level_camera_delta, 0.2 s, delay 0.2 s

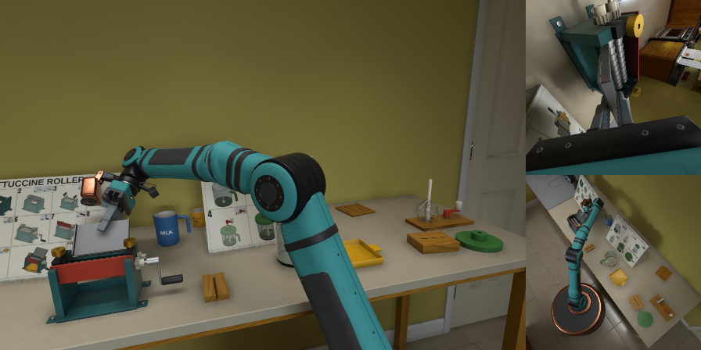R -433 315 787, -25 64 -73, 18 -71 -68, 12. Base. Camera 472, -1 23 97, 100 3 0

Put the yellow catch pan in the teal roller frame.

R507484517500500500500
